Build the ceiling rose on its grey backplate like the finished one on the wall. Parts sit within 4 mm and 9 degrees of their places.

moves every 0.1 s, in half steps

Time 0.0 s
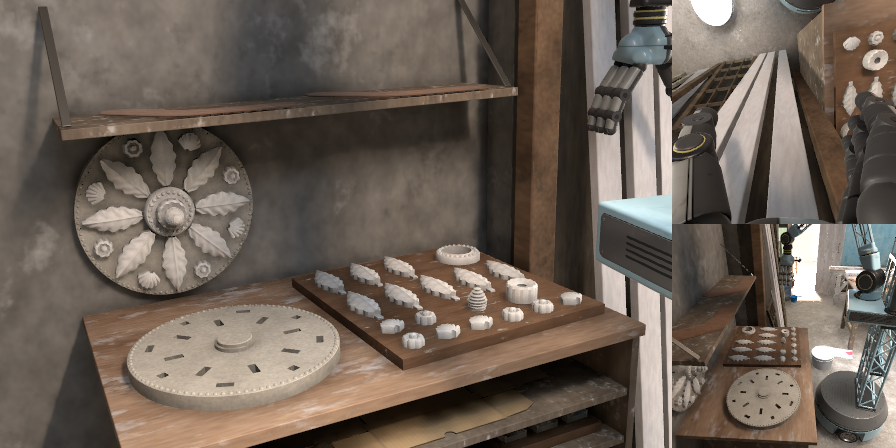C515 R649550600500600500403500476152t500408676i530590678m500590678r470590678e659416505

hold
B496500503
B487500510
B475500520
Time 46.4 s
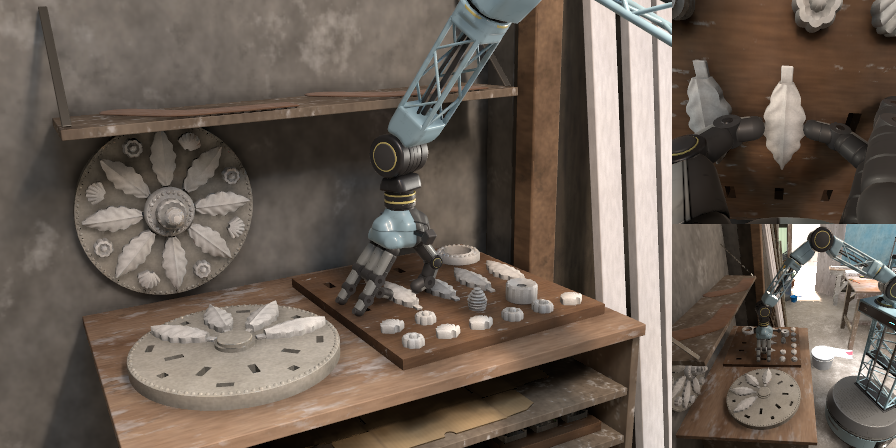C515 R527626576500600500411500454042t500467658i530612667m500532660r470616665e583472521

R500474500i500497502r500493505
R500468500i500497502r500495503
R501468498i500493504r500499501
R500478500i500494503r500501499
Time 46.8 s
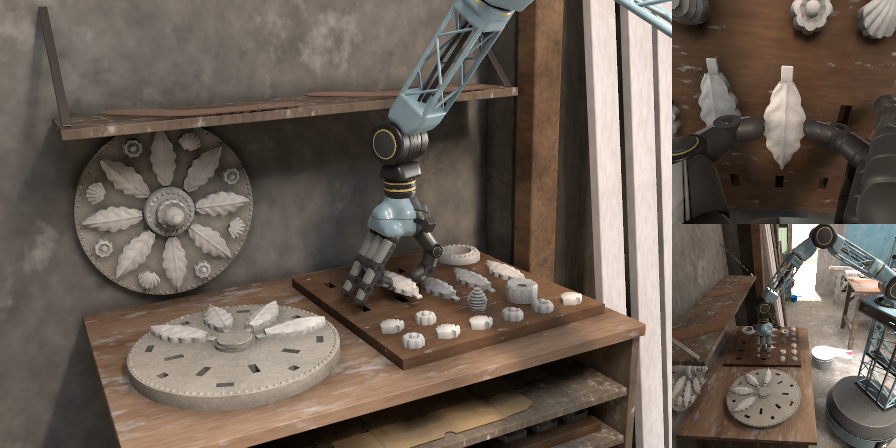C515 R527620576500600500411500454042t500467658i530606671m500532660r470605672e584468519

hold
Ri500495503
Ri500493503m500484494
R499498497
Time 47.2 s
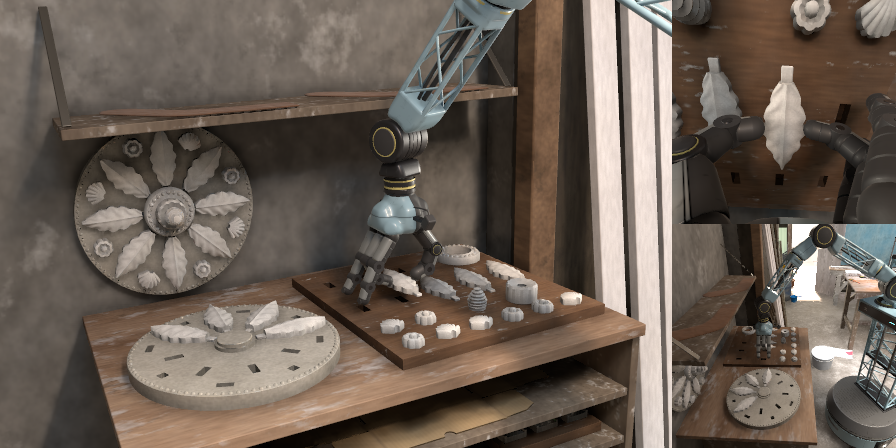C515 R527620576500600500411500454042t500467658i530599675m500532660r470603674e584468519

R496490495500498500500
R484482492500494500500i500497501
R462478478500484500500
R437480464498472499500
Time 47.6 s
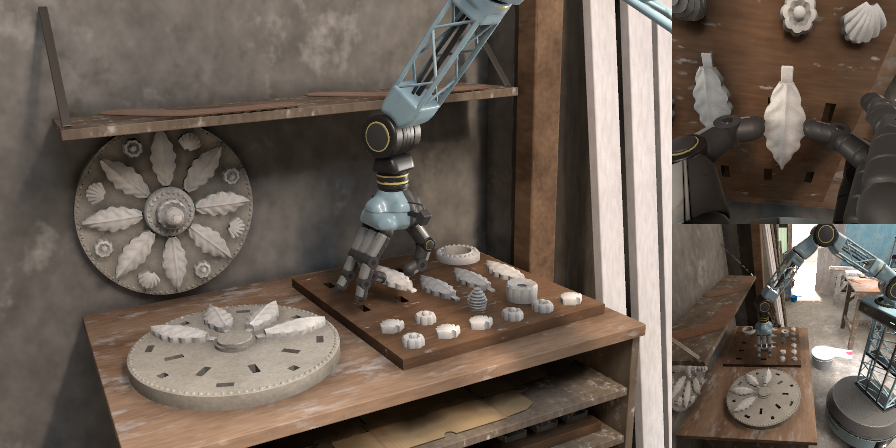C515 R522617572500600500415500447042t500467658i530595676m500532660r470603674e583466517

R411484450498460499500
R397484443499454497500
R389486436499452497500
R387486435498452499500
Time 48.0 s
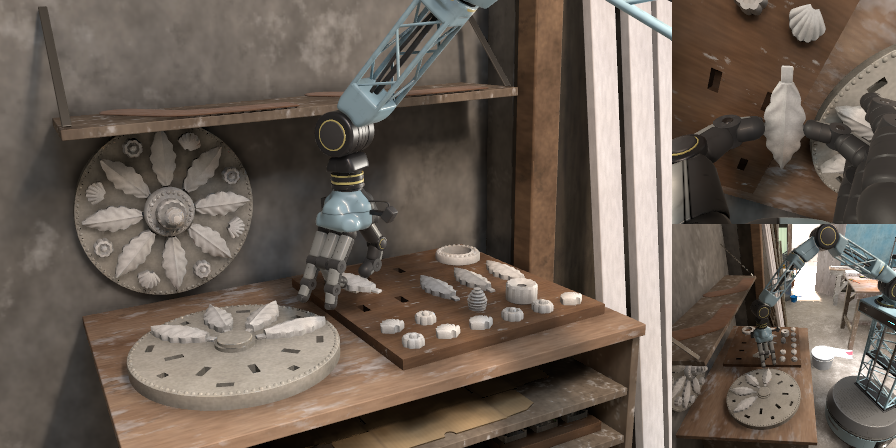C515 R501613560502600499437500423042t500467658i530595676m500532660r470603674e575468513

R387490435497450501500
R388492438499450502500
R388498438498450499500
R387500435498450499500
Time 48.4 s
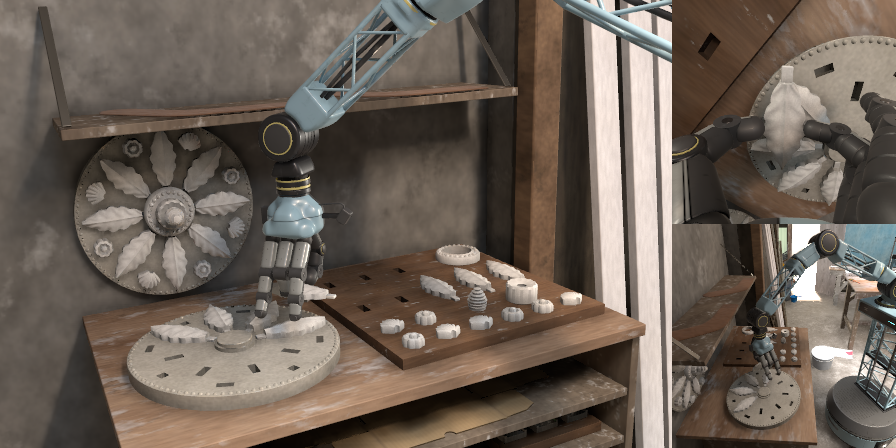C515 R481612549502600499464500407042t500467658i530595676m500532660r470603674e564475510

R385504435497450501500
R389504436497452501500
R390508439497452501500
R388510438497452501500
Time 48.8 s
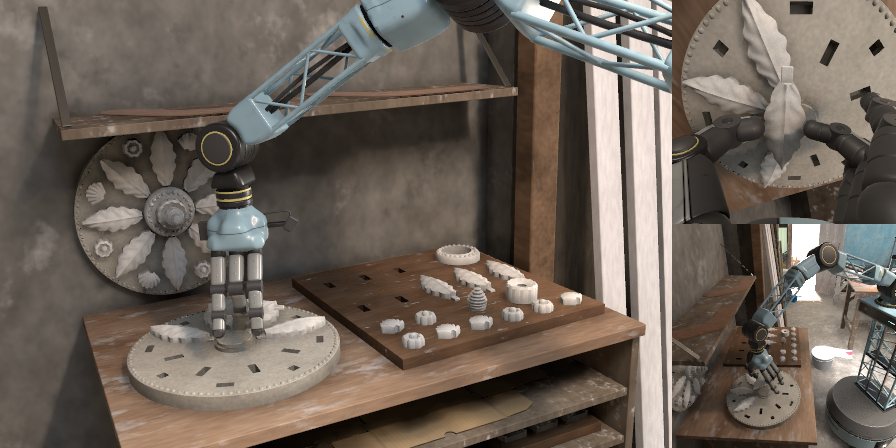C515 R455614534504600497504497400042t500467658i530595676m500532660r470603674e550486505

R389512436499450502500
R392514438499452502500
R405520445499458502500
R425524458499468502500
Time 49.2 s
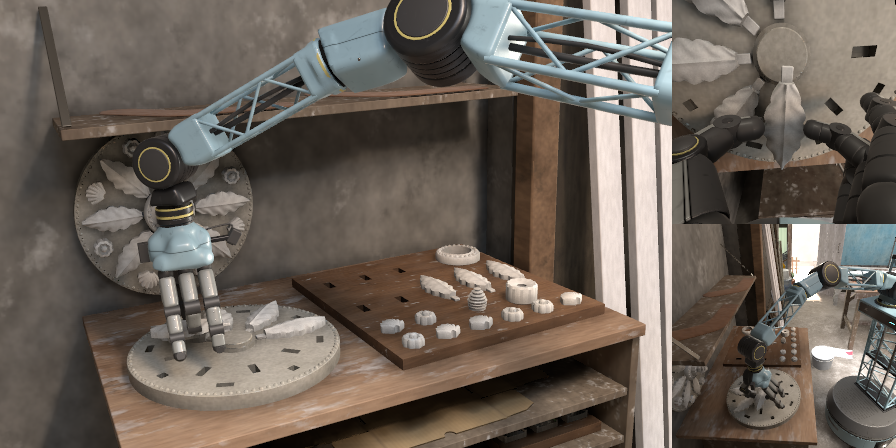C515 R434617522505600497535496407042t500467658i530595676m500532660r470603674e536503496

R451526472499480502500
R475524487499490502500
R490516497
R496506498501498503500
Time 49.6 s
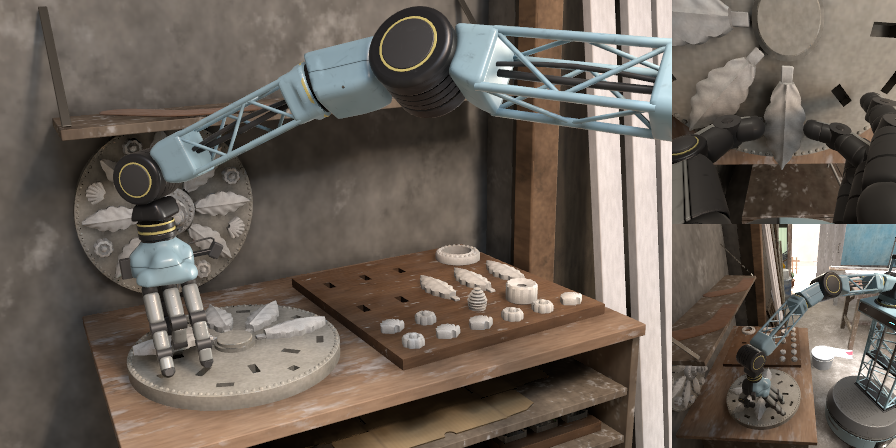C515 R429621519504600496542495409042t500467658i530595676m500532660r470603674e531513492

hold
hold
hold
R503498504
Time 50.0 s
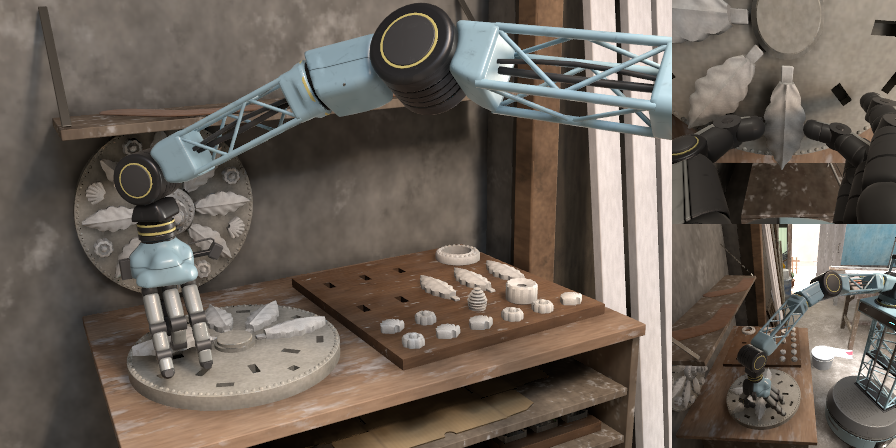C515 R429621519504600497542496410042t500467658i530595676m500532660r470603674e531512492

R503498504t500509496m500488495r500505497
R502500505501500498500t500507497m500490497
R501504503t500506497m500492497
R500504500t500505498m500493498
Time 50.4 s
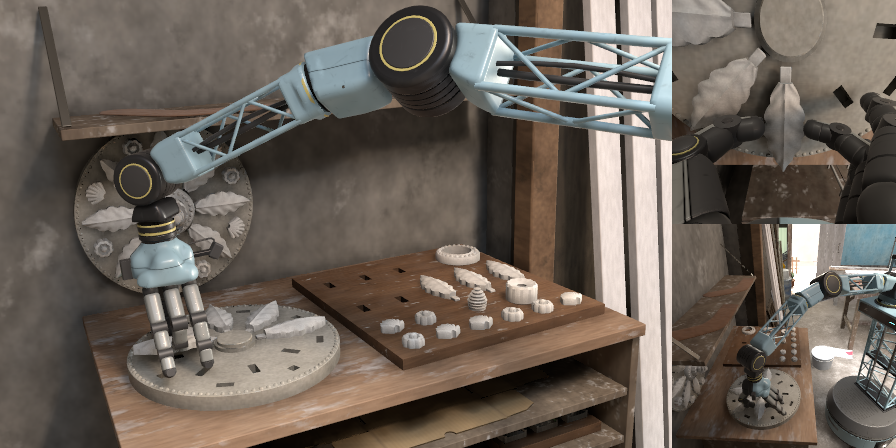C515 R429622520504600497542496410041t500467658i530595676m500532661r470607671e531513492

R502506501m500494498
R502508501t500504498i500502499m500495498r500502498
R500512500i500505498r500503498
R500512500i500507497m500496498r500505497
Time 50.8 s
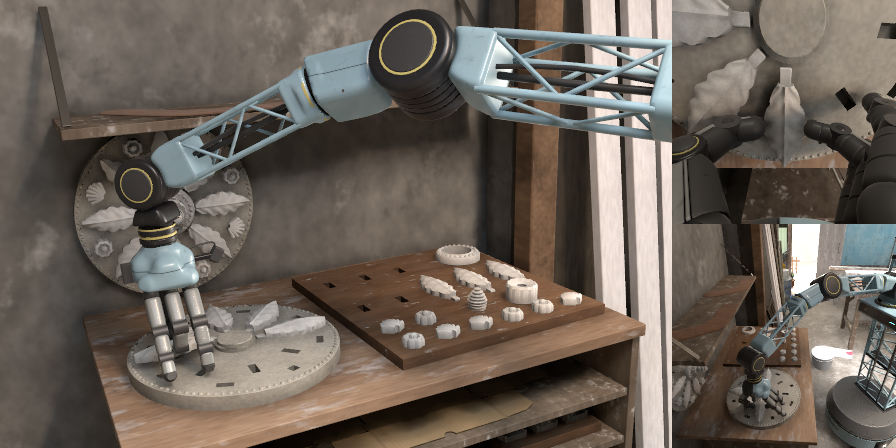C515 R429624520504600497542496410041t500468658i530598675m500532661r470607671e531514492

R500512500t500503499i500507497r500507495
R500512500i500506497r500506496
R500508500i500505497r500505496
R500504500i500505497r500505496
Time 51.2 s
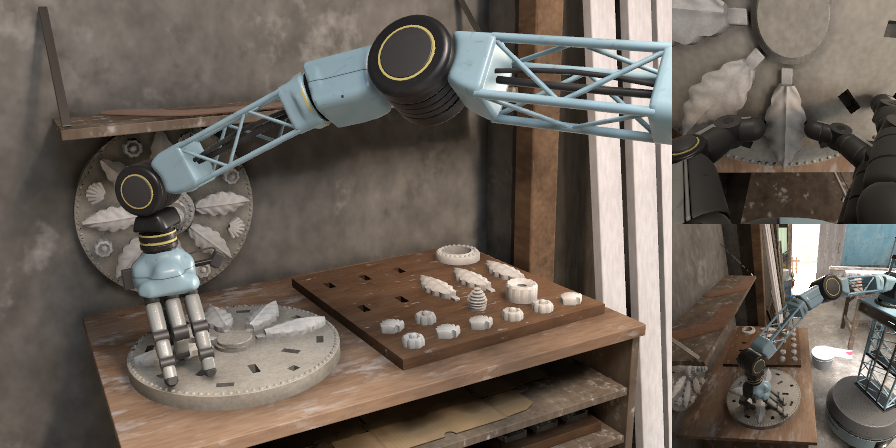C515 R429626520505600497542496410041t500468658i530605671m500533661r470613667e530516491

hold
Ri500503498r500499500
Rr500497502
R501498503t500501500m500498500r500499501
Rt500499500i500499501m500499500r500502499
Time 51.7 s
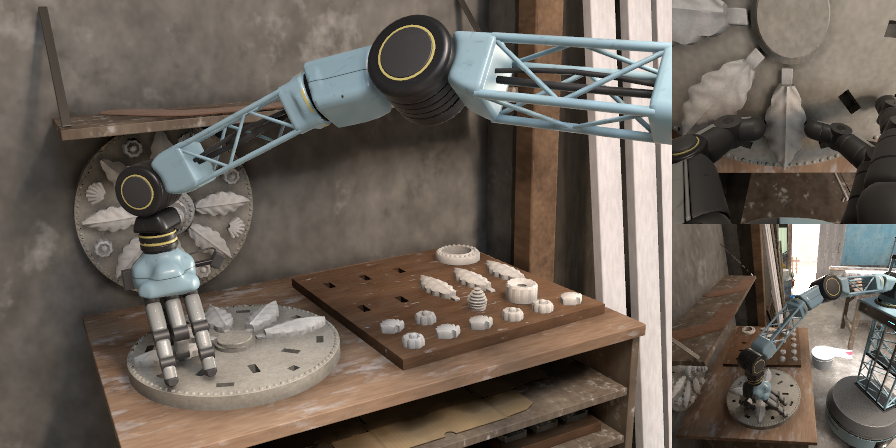C515 R429626520504600497542496410041t500468658i530608669m500533661r470612667e530516491

R501496503m500501500
hold
R504490505500502500500t500498500m500502500
R511478506500504500500t500497500i500501499m500502500
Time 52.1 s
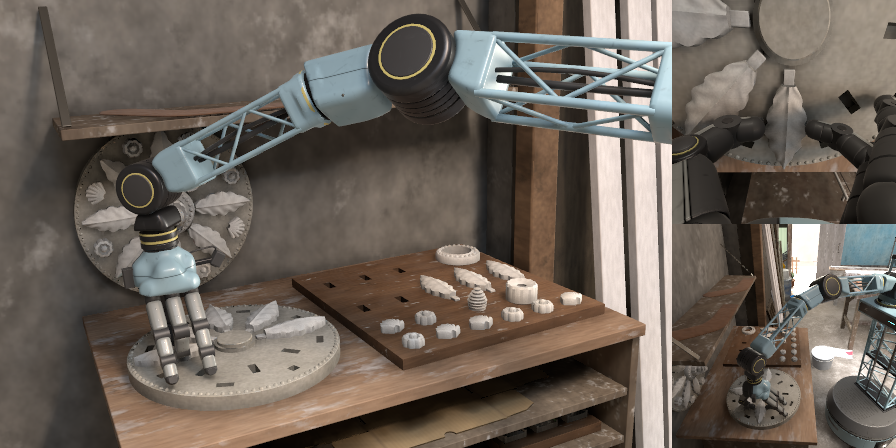C515 R429625520504600497542496409043t500467658i530607670m500534661r470614666e531515492

R528468515500510500500t500496501i500509494m500502501r500505496
R555466529501520498500i500513491m500501500r500508494
R582472546503530499500i500513490r500508493
R602480554502538501500i500509493r500506495
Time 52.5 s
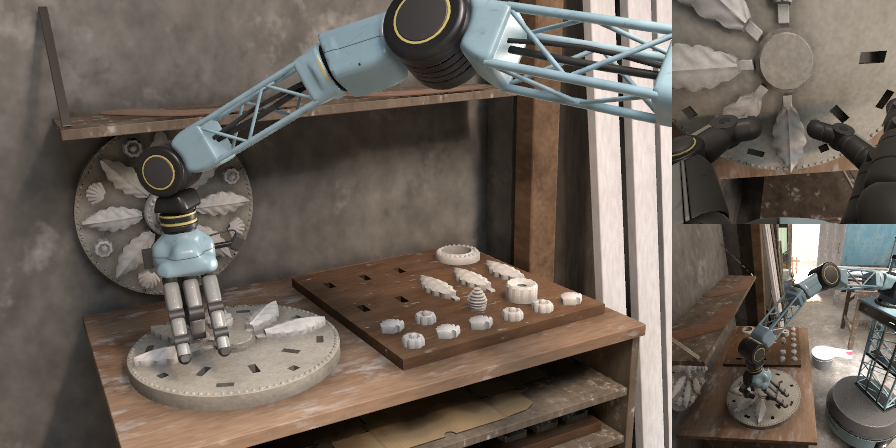C515 R439619526504600498530497405048t500464658i530619662m500535661r470621660e538502498

R615486561500542500500r500504496
R619488566500544500500i500503497
R621490567501544498500
R624490566501544498500i500501499r500504496
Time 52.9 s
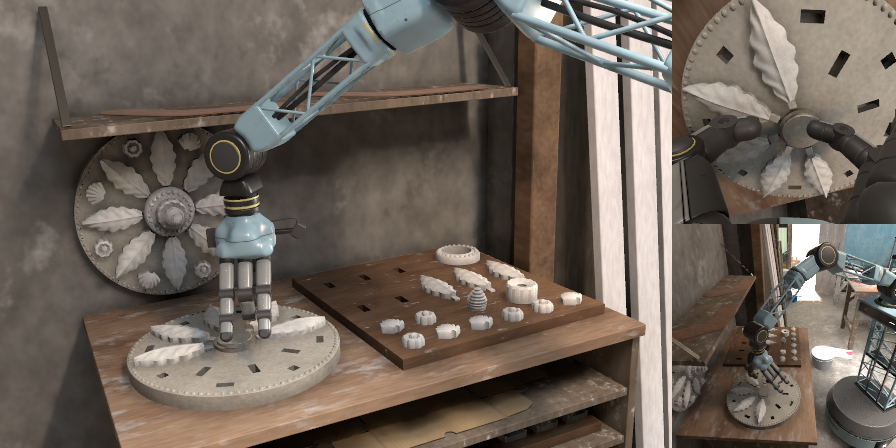C515 R463616539503600498499498400049t500463659i530623658m500535661r470621660e553485507

R623492567502544501500r500503497
R621492567502544501500
R619492566501544498500
R619494566501544498500r500503497
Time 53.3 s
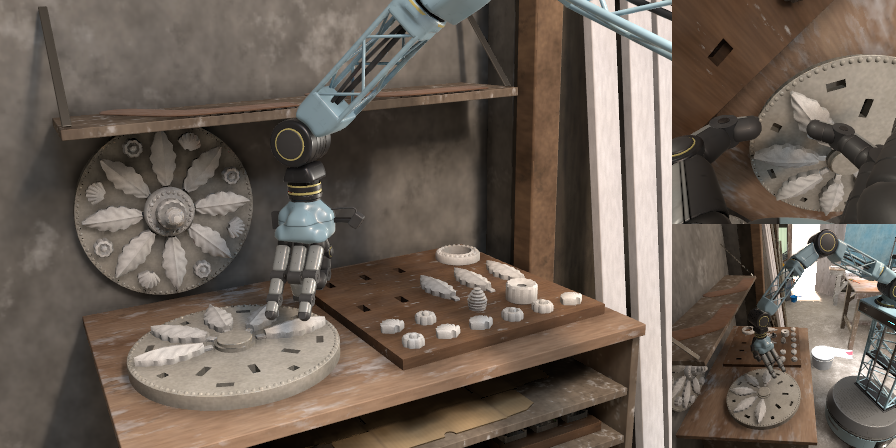C515 R488615553502600499467500405049t500463659i530625657m500535661r470620661e567473512

R619498566500544500500
R622500565500544500500
R620506564502544501500r500503497
R619508566502544501500
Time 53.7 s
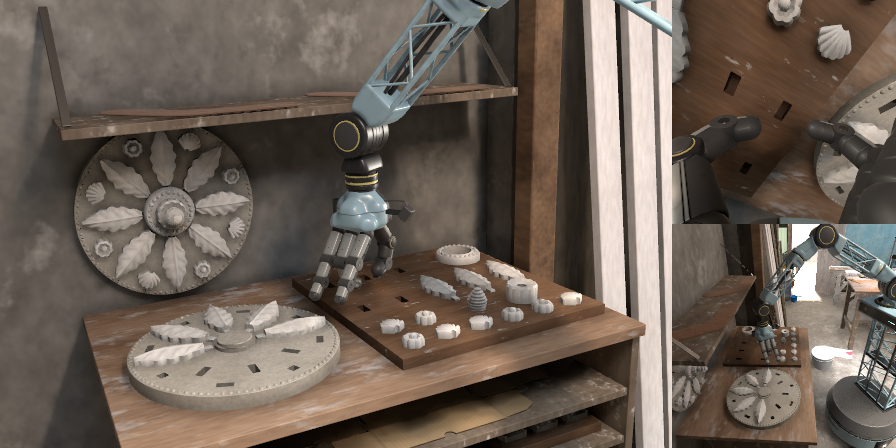C515 R513615567501600499439500421049t500463659i530625657m500535661r470619662e580467516

R619510566500544500500r500503497
R619512566500544500500r500507494
R610514558501540498500
R592512549503534499500r500508493
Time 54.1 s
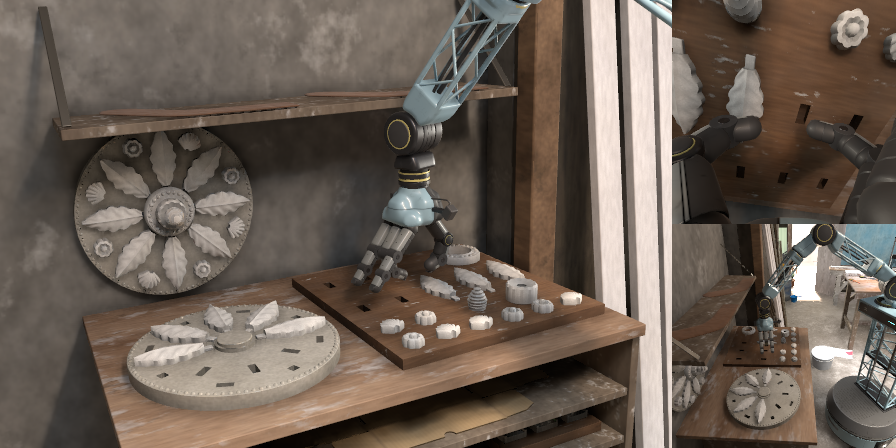C515 R537618580500600499418500443049t500463659i530625657m500535661r470622660e591466521

R567514536502524501500r500503497
R539516521500514500500
R518514509
R503508504501502498500
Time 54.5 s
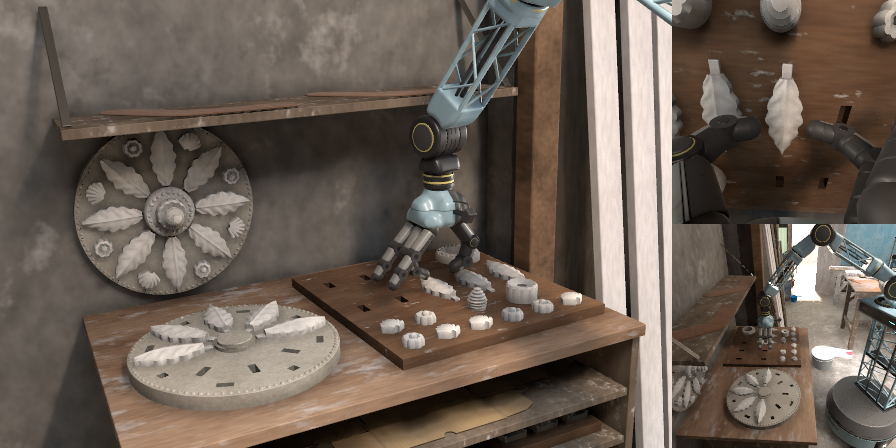C515 R547621585500600499411500454049t500463659i530625657m500535661r470624657e596467523

R500502500
hold
hold
hold
R498502499499500502500
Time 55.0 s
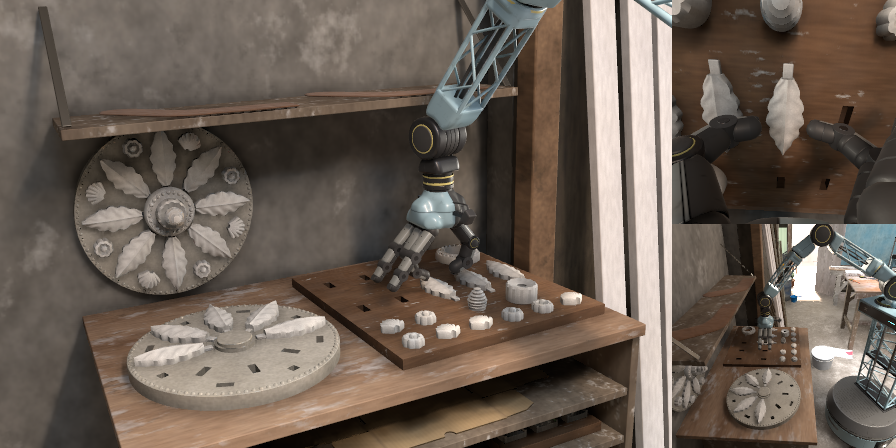C515 R547621585501600500411500454049t500463659i530625657m500535661r470625657e595467523

R496508498
R495514497
R495518497
R498518499
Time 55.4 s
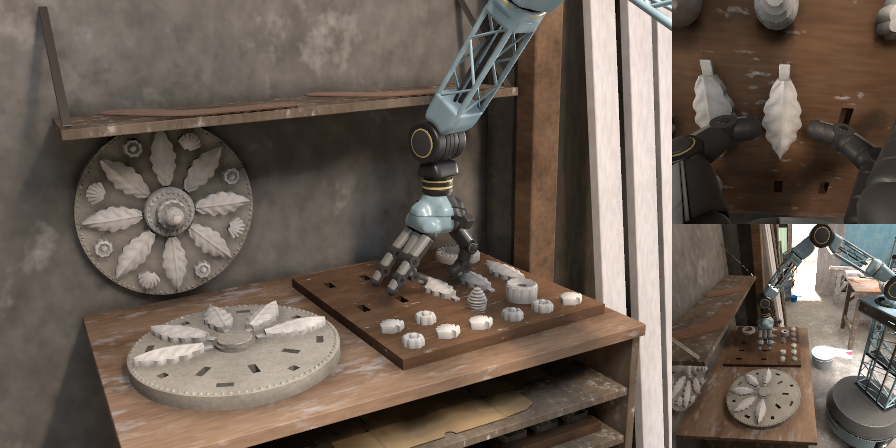C515 R546624585500600499411499454049t500463659i530625657m500535661r470625657e595469524

R502518501
R502516501
R501512498t500501499m500498499
R501506498t500504499m500495499
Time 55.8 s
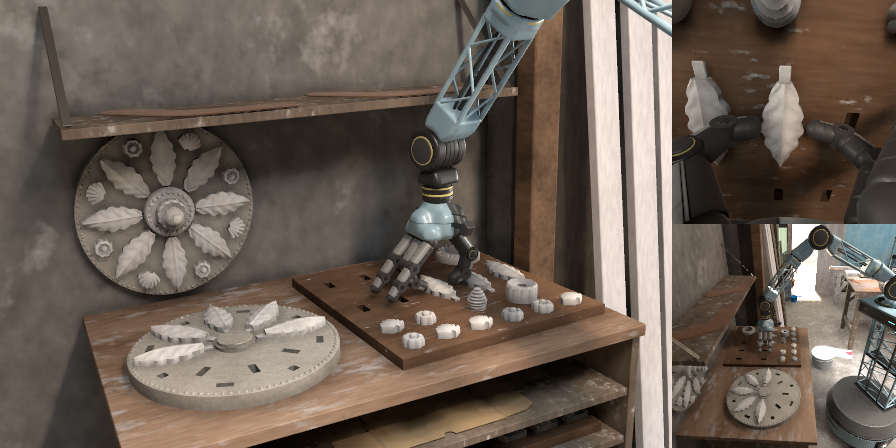C515 R546627585500600499411500454048t500463658i530625657m500535661r470625657e594471525

R500504500
Rm500495500
Rt500503500m500495500
Rt500504499m500497499r500499501
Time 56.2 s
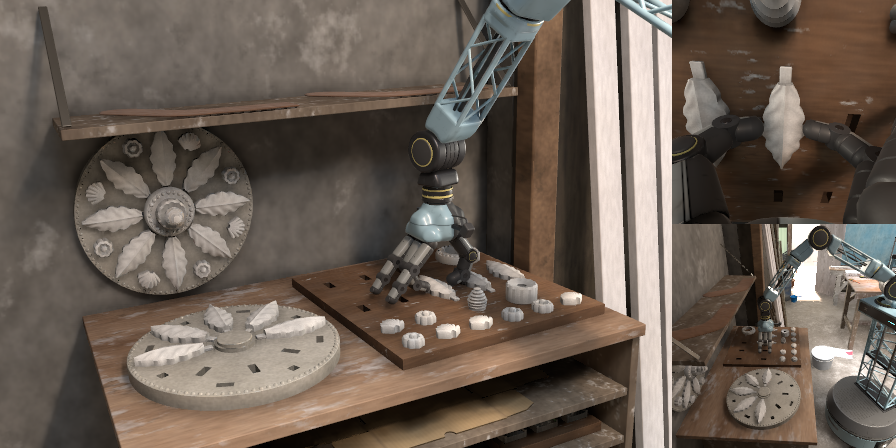C515 R546627585500600499411499454042t500466658i530625657m500531661r470625657e594472525

Rt500508498i500495504m500492497r500494505
R500496500t500511496i500493506m500486494r500493506
R500492500t500511496i500493506m500485494r500492506
R500482500i500492506m500484493r500492506
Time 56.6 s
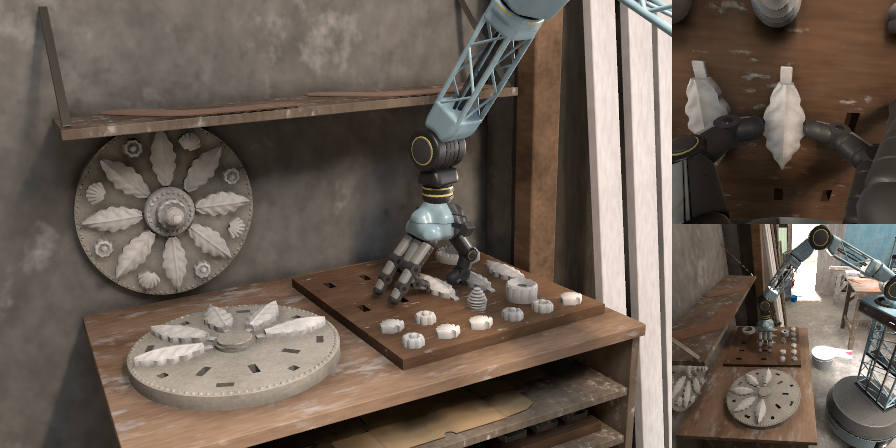C515 R546626585500600499411500454041t500467659i530618663m500531661r470617663e594471525

R501474498t500511495i500492506r500492506
R501468498i500492506r500492505
R500468500i500492505r500492505
R499478502i500492505r500492505
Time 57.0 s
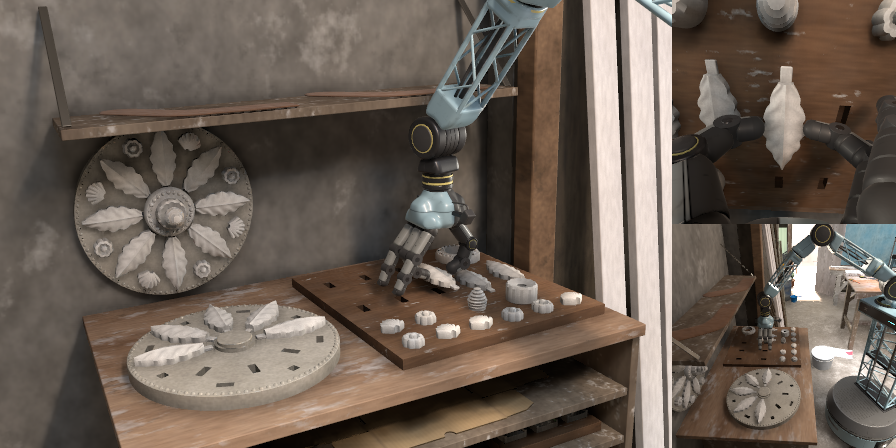C515 R546620585500600500411500454041t500467659i530608670m500531660r470607670e595467523

Ri500492504r500492505
Ri500492504r500492505
Ri500493504r500492504
R499498497i500493503
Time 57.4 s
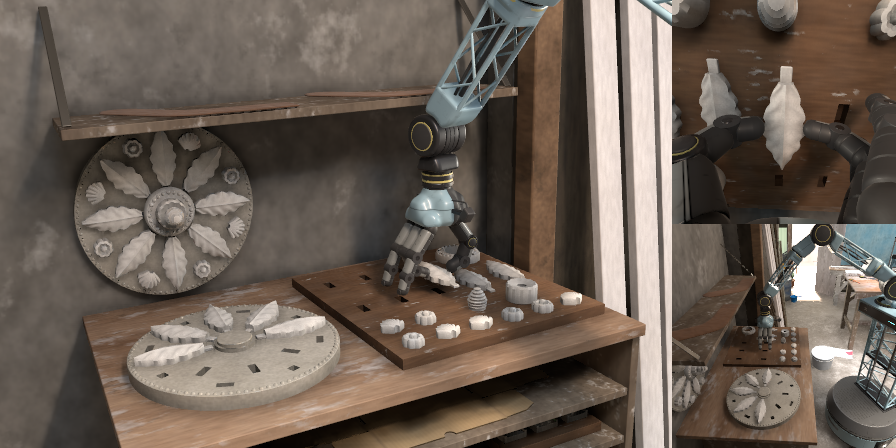C515 R546620585500600499411500454041t500467659i530599674m500531660r470598675e595467523

R496492495500496500500
R487486491502492501500r500498501
R467484476502480501500
R446486460500466500500
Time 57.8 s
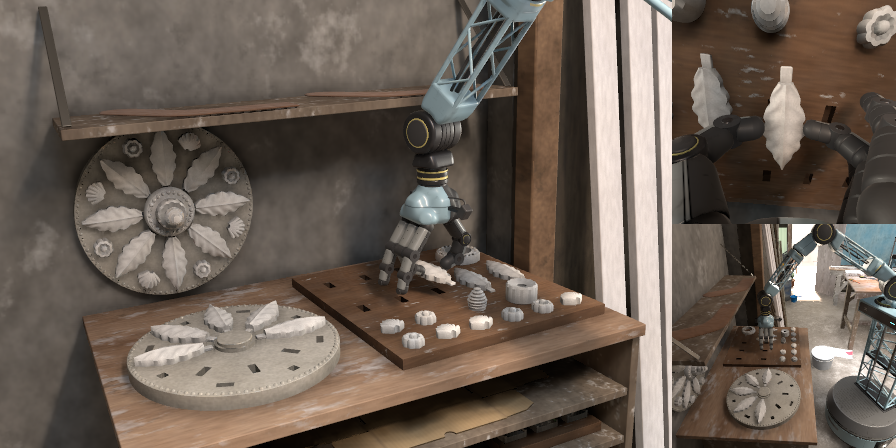C515 R543618583499600500414499448041t500467659i530595676m500531660r470595676e595465522

R425488444499452497500
R413490433499444497500
R405490427501440498500
R405490427501440498500
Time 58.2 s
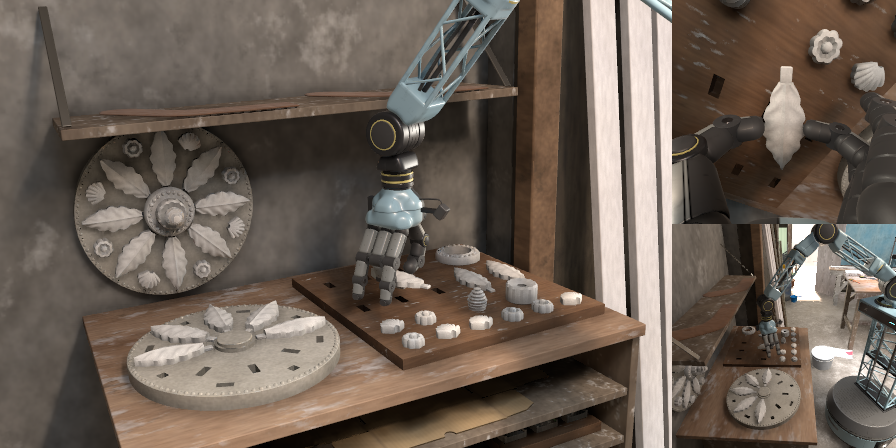C515 R526616570501600500440501420041t500467659i530595676m500531660r470595676e588464518

R404490429498440499500
R402492428498440499500
R406492430498440499500
R405492427498440499500
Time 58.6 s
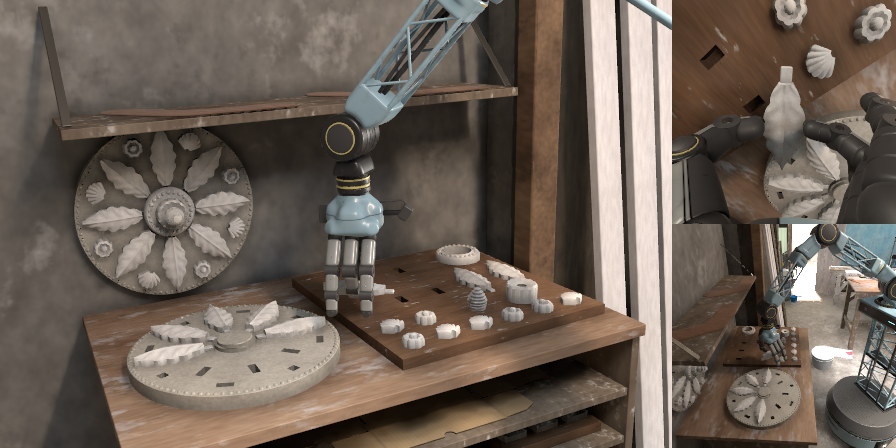C515 R504614553502600500485500401041t500467659i530595676m500531660r470595676e579465514

R403494426498440499500
R402496428500440500500
R404500429500440500500
R406504430498440499500
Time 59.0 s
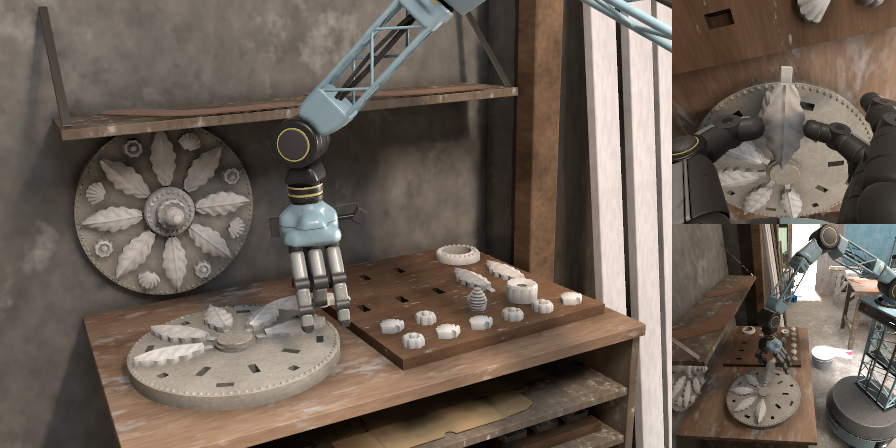C515 R484613538503600501528500404041t500467659i530595676m500531660r470595676e570470511

R407508428498440499500
R404510429498440499500
R404510429498440499500
R404512429498440499500
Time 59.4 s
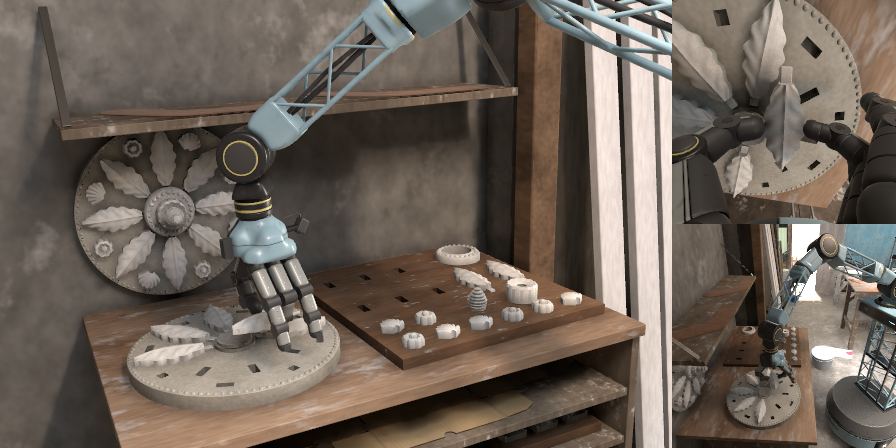C515 R465615523504600500566498425041t500467659i530595676m500531660r470595676e558479508

R405514427498440499500
R409514429498442499500
R421514440498450499500
R435514452498460499500
